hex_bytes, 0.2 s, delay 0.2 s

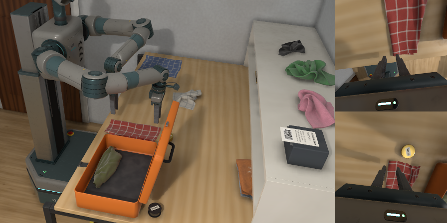R 10 996 1363, 0 100 -1, -18 -1 -98, 38. L -216 995 1422, 0 100 0, -18 0 -98, 34. Base. Camera 1068, 4 57 82, 100 -6 0

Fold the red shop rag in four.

8007EC7FB7F6800800B3B8007EC7FB7F7800800BC78016877F5
